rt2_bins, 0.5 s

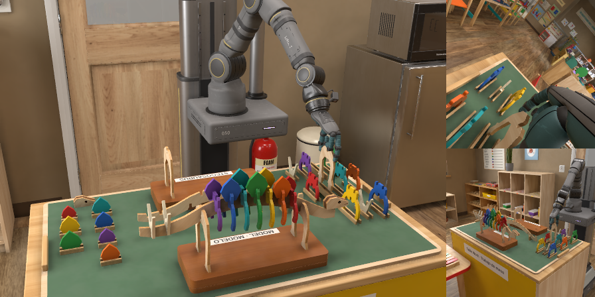R 543 125 136, 0 1 -100, 100 -1 0, 41, tips 13 1 104, 13 74 105, 6 36 56. Base. Camera 1583 -530 653, -87 30 -39, 32 95 0

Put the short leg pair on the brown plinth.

0 102 67 175 163 130 129 172 128 128 128 128 128 128 128 129 127 128 128 128
